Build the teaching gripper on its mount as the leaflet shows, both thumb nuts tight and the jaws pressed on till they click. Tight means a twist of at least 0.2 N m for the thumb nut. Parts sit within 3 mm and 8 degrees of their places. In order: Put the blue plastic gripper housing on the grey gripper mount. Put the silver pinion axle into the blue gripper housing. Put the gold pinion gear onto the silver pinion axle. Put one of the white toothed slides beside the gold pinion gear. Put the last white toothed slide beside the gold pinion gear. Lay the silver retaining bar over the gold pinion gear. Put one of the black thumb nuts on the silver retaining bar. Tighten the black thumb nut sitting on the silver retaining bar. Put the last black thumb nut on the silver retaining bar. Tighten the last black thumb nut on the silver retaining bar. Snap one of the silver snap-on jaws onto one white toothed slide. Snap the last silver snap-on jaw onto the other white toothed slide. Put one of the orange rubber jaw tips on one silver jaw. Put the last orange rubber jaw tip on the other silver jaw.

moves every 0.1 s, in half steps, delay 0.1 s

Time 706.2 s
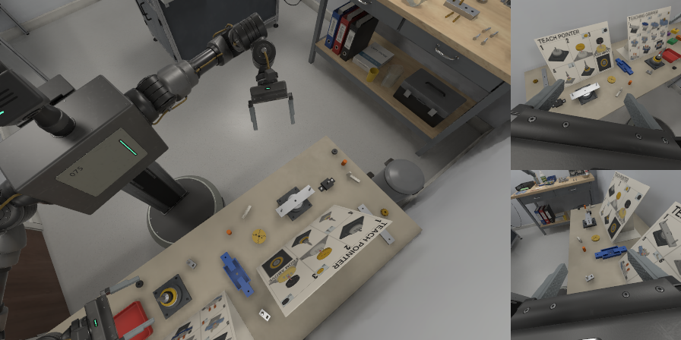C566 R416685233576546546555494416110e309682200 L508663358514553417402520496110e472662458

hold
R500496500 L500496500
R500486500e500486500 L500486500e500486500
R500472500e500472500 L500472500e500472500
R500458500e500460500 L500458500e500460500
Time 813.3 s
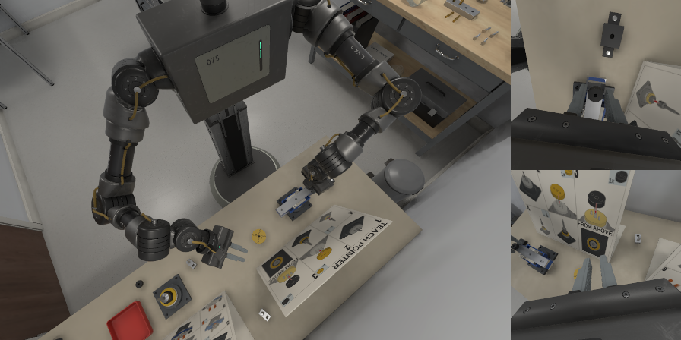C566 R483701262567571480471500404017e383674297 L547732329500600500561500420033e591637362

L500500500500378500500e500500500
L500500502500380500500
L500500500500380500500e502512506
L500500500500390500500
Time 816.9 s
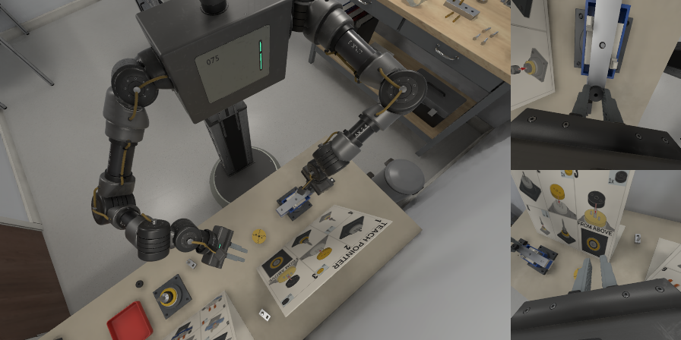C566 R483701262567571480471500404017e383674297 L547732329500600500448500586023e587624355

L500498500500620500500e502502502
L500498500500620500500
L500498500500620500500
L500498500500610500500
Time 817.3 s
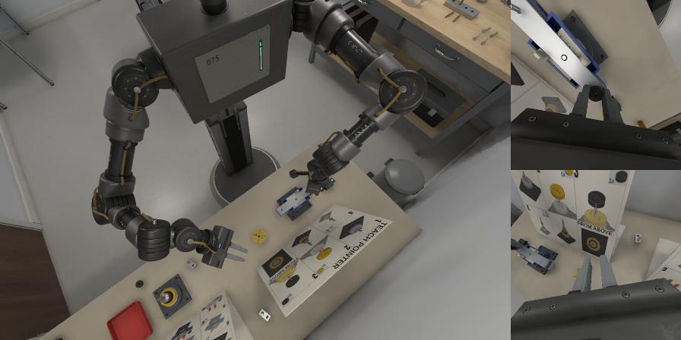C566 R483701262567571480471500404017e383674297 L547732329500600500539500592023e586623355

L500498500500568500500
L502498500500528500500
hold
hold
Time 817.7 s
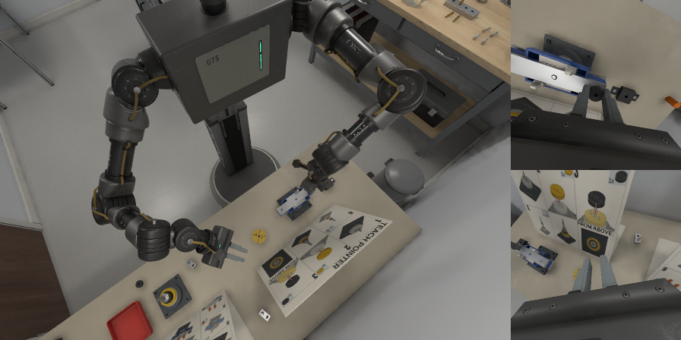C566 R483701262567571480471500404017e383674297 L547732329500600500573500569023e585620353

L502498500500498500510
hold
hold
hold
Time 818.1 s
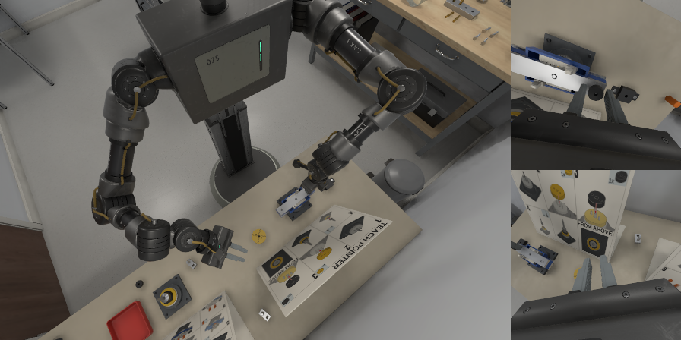C566 R483701262567571480471500404017e383674297 L547732329500600500572500569033e585620353

hold
L498500500500472500500
L498500500500426500500
L500502500500394500500
L502502502500380500500
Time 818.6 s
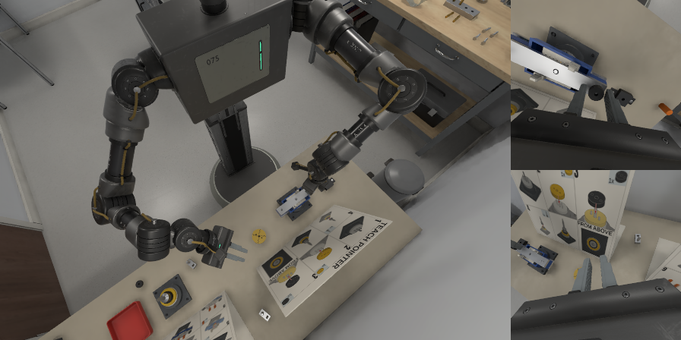C566 R483701262567571480471500404017e383674297 L547731329500600500556500583033e586622354

L502500502500380500500
L500500502500378500500e511524513
L498500500500380500500
L498500500500380500500
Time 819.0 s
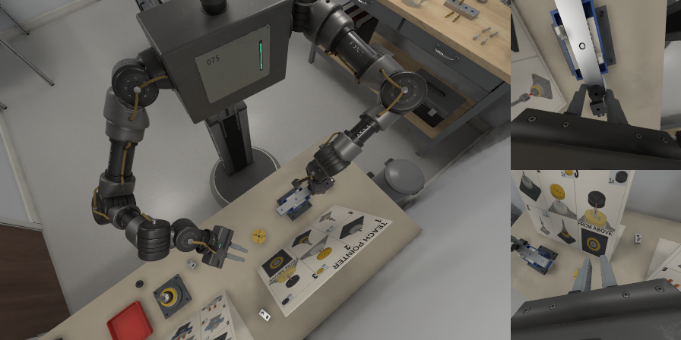C566 R483701262567571480471500404017e383674297 L547732329500600500476500597033e588627357

L500500500500380500500
L502500500500380500500
L502500500500380500500e505522510
L500500500500380500500
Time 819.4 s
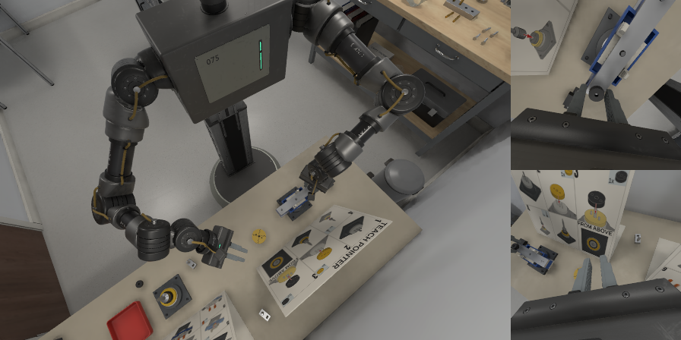C566 R483701262567571480471500404017e383674297 L547732329500600500412500547033e590633360

L498500500500380500500
L500500500500380498500
L500500502502380500500e498506500
L500500502500380500500e498500498
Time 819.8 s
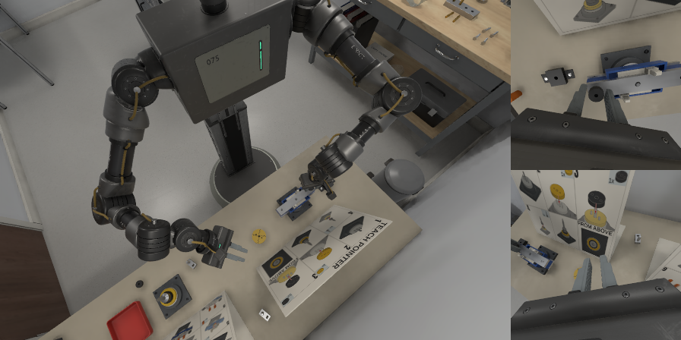C566 R483701262567571480471500404017e383674297 L547732329500600500403500476033e591638362

L500500500500382500500e498494496
L500500500500382500500e500496498
L500500500500380500500
L500500500500378500500e498500498
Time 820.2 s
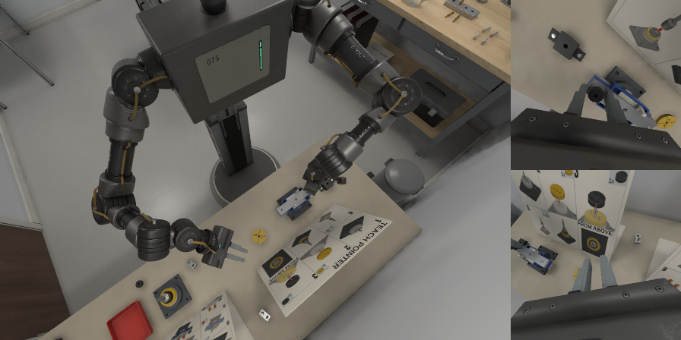C566 R483701262567571480471500404017e383674297 L547732329500600500461500408033e591637362

L500500500502378500500
L500498500500380500500e498494496
L500500502500382500500e500496498
L500498500500382500500e500500500
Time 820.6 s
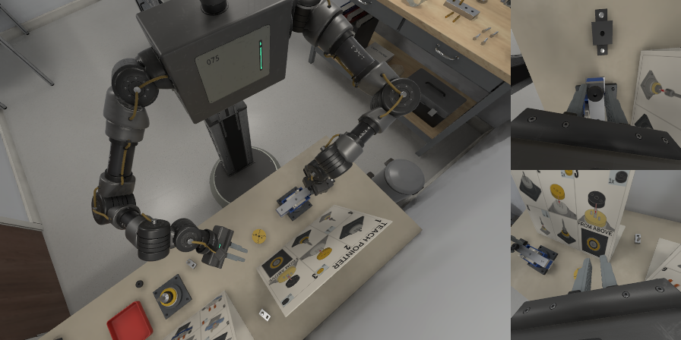C566 R483701262567571480471500404017e383674297 L547732329500600500543500410033e591638362

L500500500500380502500e500494498
L500500500500380500500
L500500500500380500500
L498500502500378500500e501520508
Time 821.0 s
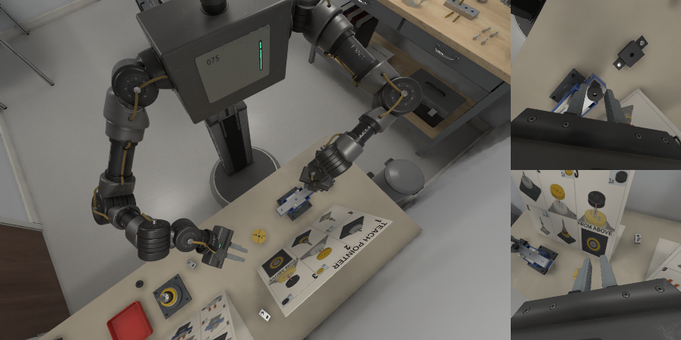C566 R483701262567571480471500404017e383674297 L547732329500600500592500461033e591637361

L500500500500410500500e500504502
L500500500500454500500
hold
L500500502500500502467
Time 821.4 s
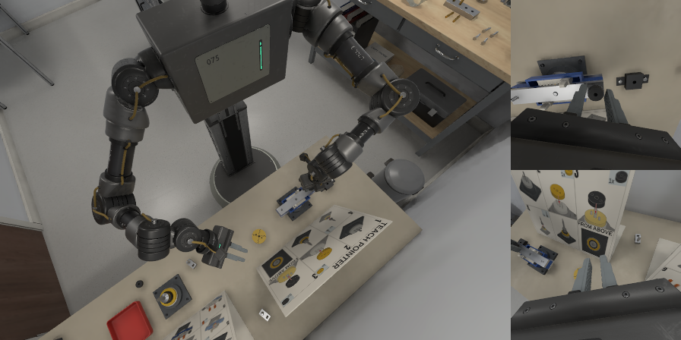C566 R483701262567571480471500404017e383674297 L547732329500600500595500530033e591639362

hold
L500500500500500500500
hold
hold
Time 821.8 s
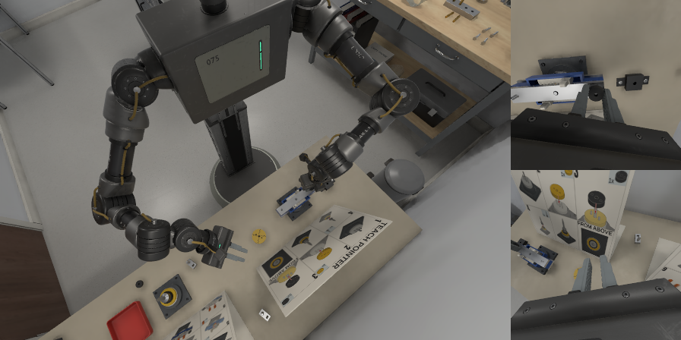C566 R483701262567571480471500404017e383674297 L547732329500600500595500532025e591639363

L502500500500530500500
L502500500500574500500
L502500500500606500500e497474488
L502500500500620500500
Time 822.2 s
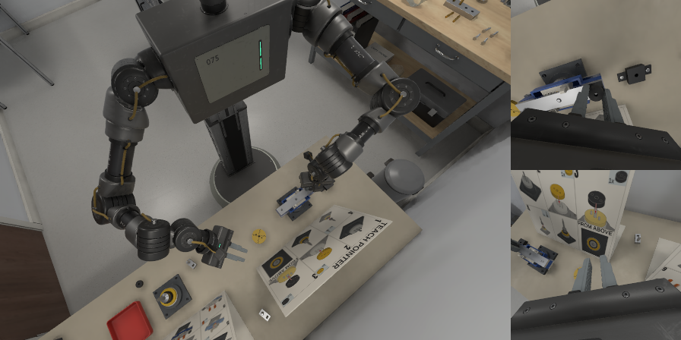C566 R483701262567571480471500404017e383674297 L546732329500600500599500511025e591638362

L502500500500622500500
L502500500500622500500
L502500500500622500500e493472487
L502500500498620500500
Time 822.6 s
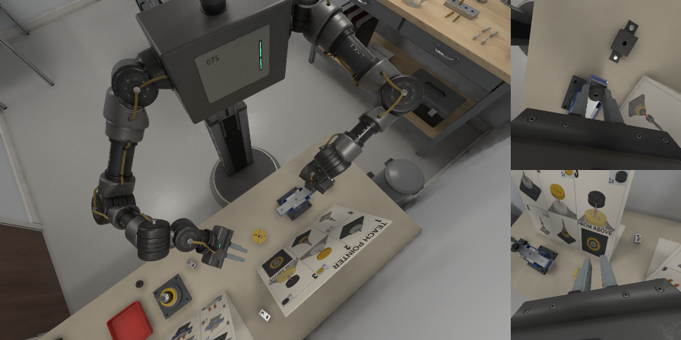C566 R483701262567571480471500404017e383674297 L546732329500600500575500434025e590633360

L502500500498620500500
L502500500500620500500e491470487
L504500500500620498500
L504500500498620498500
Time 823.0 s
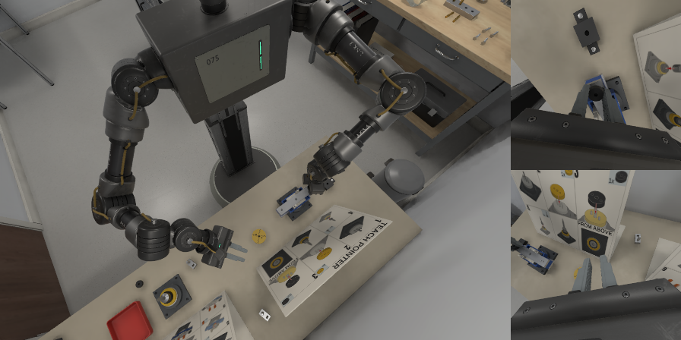C566 R483701263567571479471500404017e383674297 L546732329499600501491500400025e589628357

L504500500498622500500
L504498500498624500500e496486494
L502498500498622500500
L502498498498620500500e502502502
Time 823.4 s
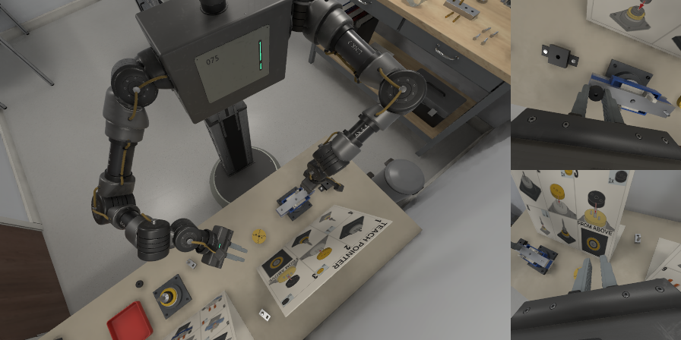C566 R483701262567571480471500404017e383674297 L546732329500600501420500440025e587624355

L502498498498620500500
L502498498498620500500e506504506
L502498498498620500500
L502498498498620500500e504502504
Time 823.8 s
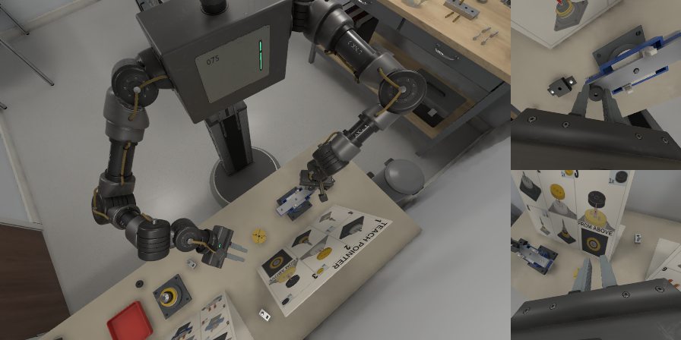C566 R483701262567571480471500404017e383674297 L547732329500600500402500519025e586624355

L502498498498620500500
L502498498500622500500e502502502
L500498498500622500500
L500498498500620500500e504502504
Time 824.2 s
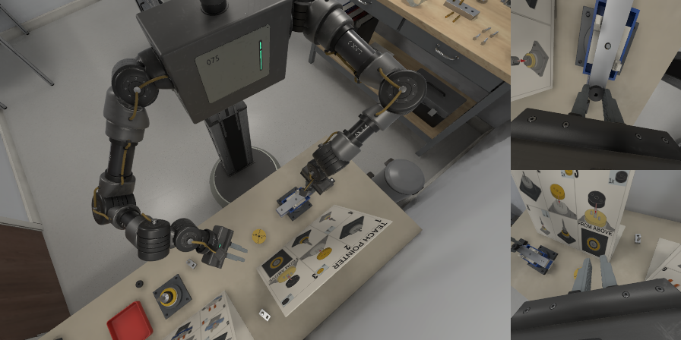C566 R483701262567571480471500404017e383674297 L547732329500600500448500585025e587624355

L500498500500620500500
L500498500500620500500
L500498500500622500500
L500498500500620500500
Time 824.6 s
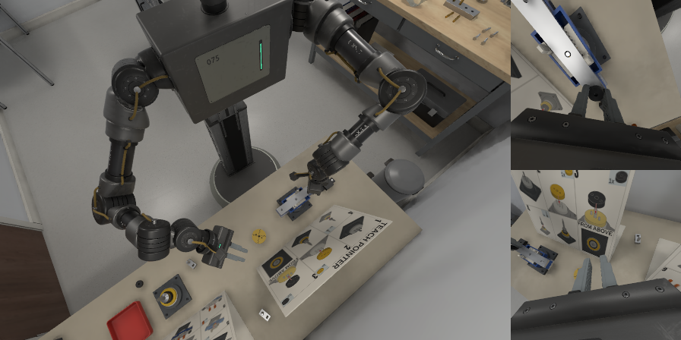C566 R483701262567571480471500404017e384674297 L547732329500600500528500596025e586622354

L500498500500594500500
L500498500500548500500
hold
hold
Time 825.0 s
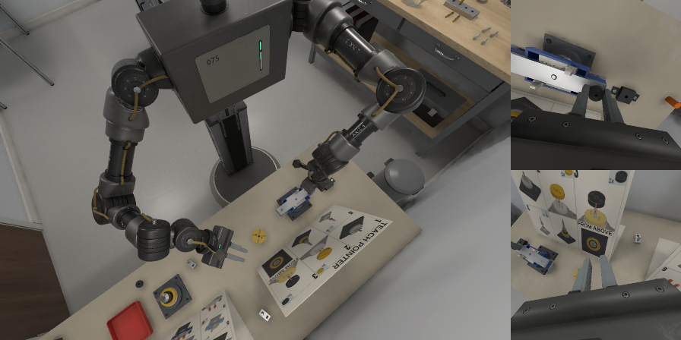C566 R483701262567571480471500404017e383674297 L547732329500600500573500569025e584619352

L500498500500498500510
L500498500500498500508
hold
hold
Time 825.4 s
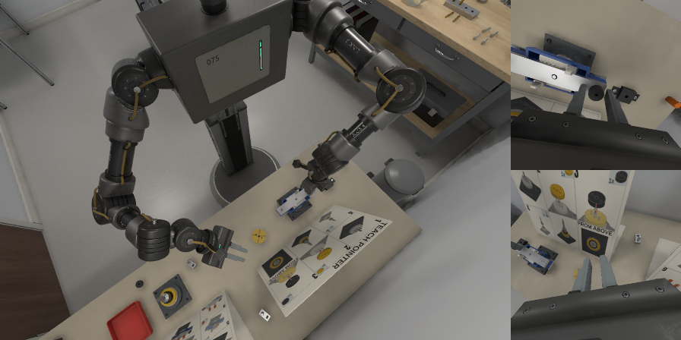C566 R483701262567571480471500404017e383674297 L547732329500600500572500569033e584619352

L500500502
L500500502500472500500
L500502502500426500500
L500502500500394500500
L502500500500382500500
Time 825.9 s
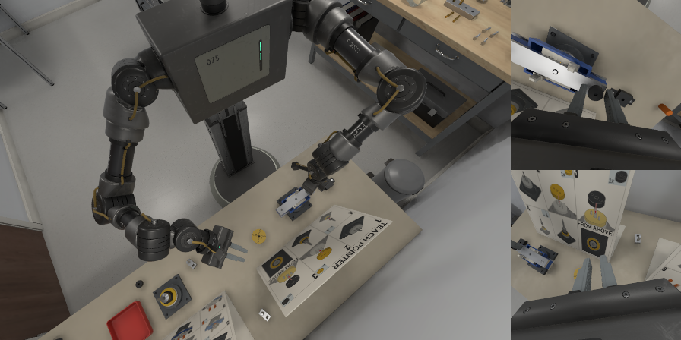C566 R483701262567571480471500404017e383674297 L547732329500600500555500583033e585620353

L502500500500382500500
L500500500500380500500
L500500500500380500500
L500500500500380500500e509522511
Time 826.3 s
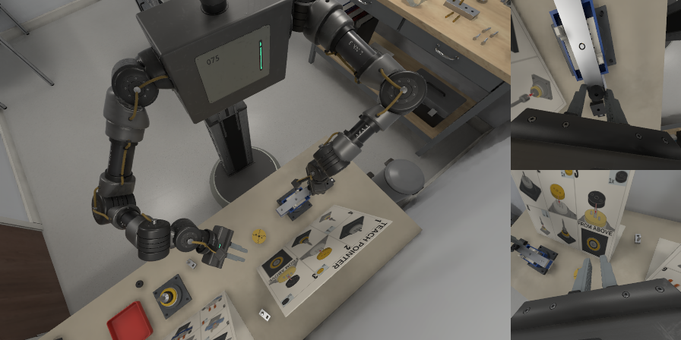C566 R483701262567571480471500404017e383674297 L547732329500600500476500597033e588626356

L500500500500380500500
L500500500500380500500
L500500500500380500500
L500500500500380500500
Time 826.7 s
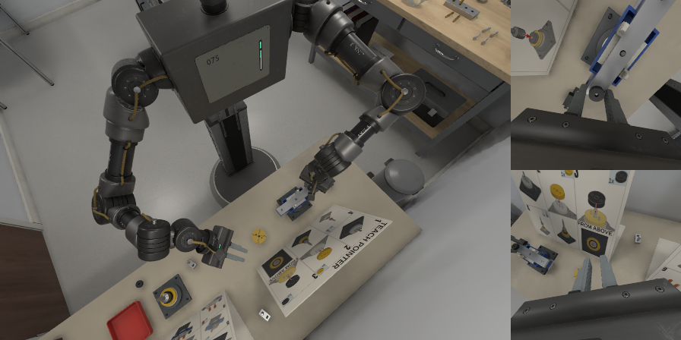C566 R483701262567571480471500404017e383674297 L547732329500600500412500548033e590631359

L500500502500378500500
L500500500500380500500
L500500500500380498500e500518506
L498500500502378500500e498502498
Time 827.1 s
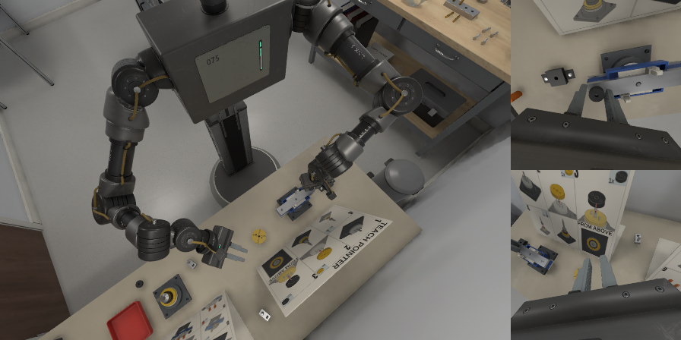C566 R483701262567571480471500404017e383674297 L547732329499600500406499467033e591637362

L498500500500380500500e498500498
L500500500500380500500e500496498
L500500502500382500500e498500498
L502500500500380500500e500500500
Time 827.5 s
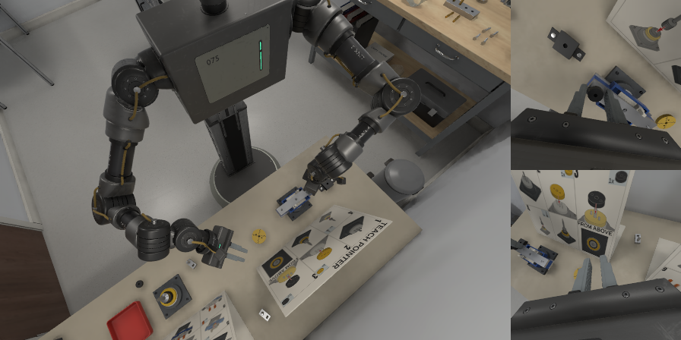C566 R483701262567571480471500404017e384674297 L547732329500600500452500412033e591637362

L500500500500380500500e500494498
L500500500502378500500
L498498500502380500500e500502500
L500500500500380500500e500500500
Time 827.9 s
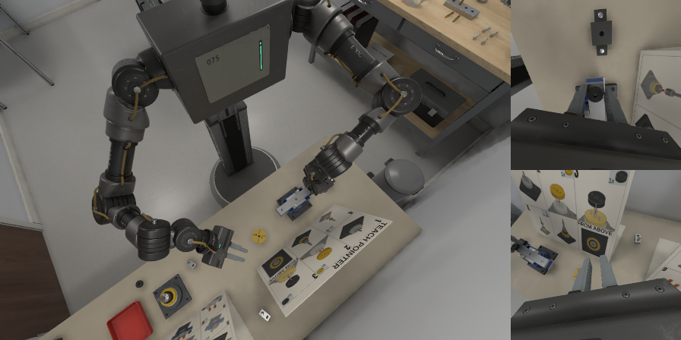C566 R483701262567571480471500404017e383674297 L547732329500600500543500410033e591637362

L500500500500380500500e500498500
L500500500500380500500e500494498
L500500502500380500500
L500500500500380500500e502512506
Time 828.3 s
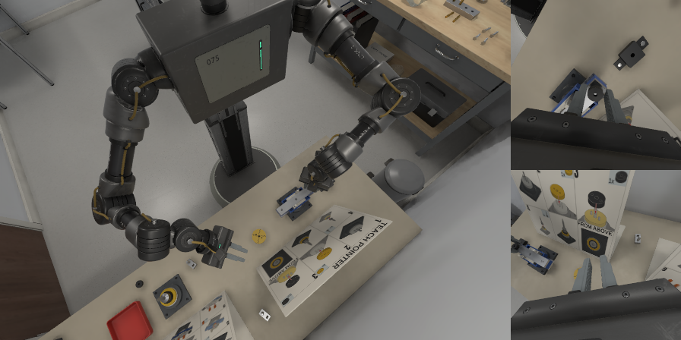C566 R483701262567571480471500404017e384674297 L547732329500600500596500471033e591637361

L500500500500410500500
L500500500500454500500
L500500502
L500500502500498500467
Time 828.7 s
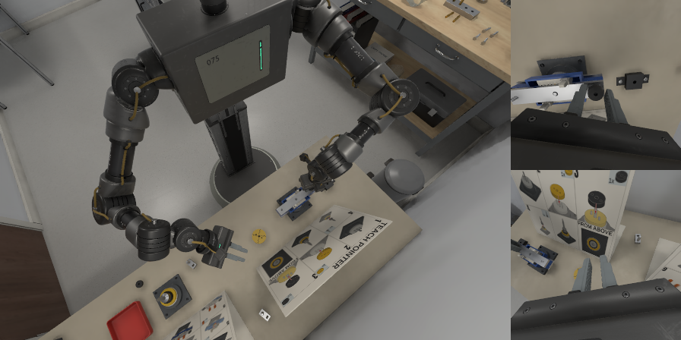C566 R483701262567571480471500404017e384674297 L547732329500600500595500532033e591639362

hold
hold
hold
L502500500500502500500
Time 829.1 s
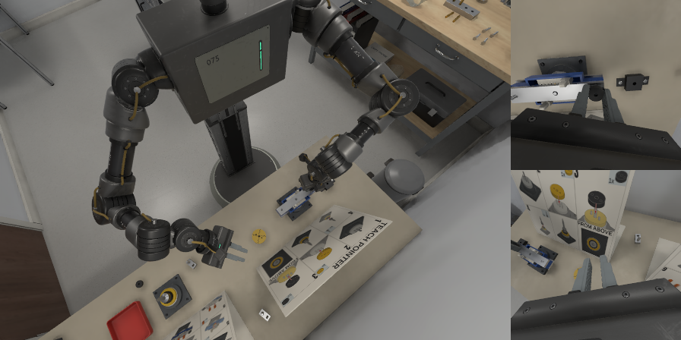C566 R483701262567571480471500404017e384674297 L547732329500600500594500533024e591639362

L502500500500530500500
L502500500500572500500
L502500500500604500500
L502500500500618500500e497472488
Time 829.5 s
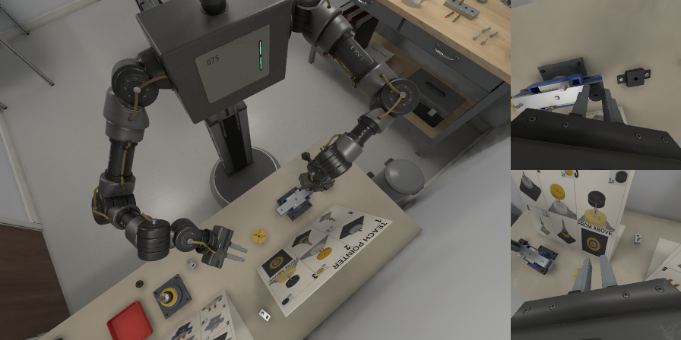C566 R483701263567571479471500404017e383674297 L546732329500600500599500512024e591639362

L502500500500622500500
L502500500500620500500
L502500500500620500500
L502498500500618500500e493470487
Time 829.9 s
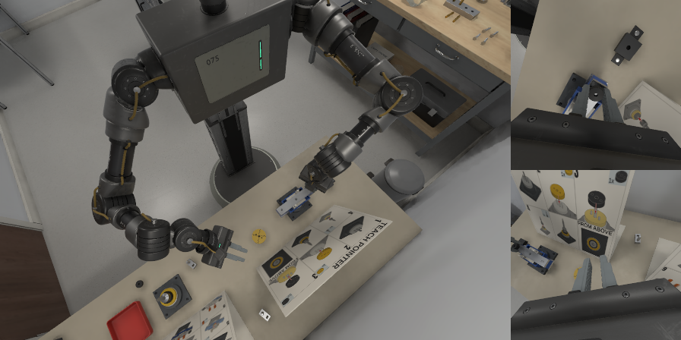C566 R483701263567571479471500404017e384674297 L546732329500600500583500444024e590634360

L502498500500620500500
L502498500500620500500
L502498500500620498500
L502498500498620500500e487470485
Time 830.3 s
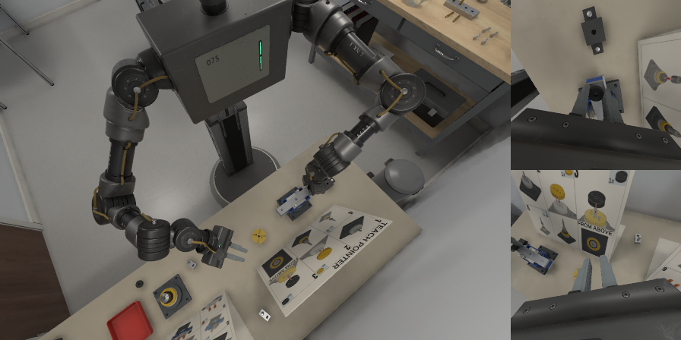C566 R483701262567571480471500404017e384674297 L546732329499600500505500400024e589629358

L502498500498620500500
L502498500498618500500e493486493
L502498500500616500500
L502498500500616500500e500502500
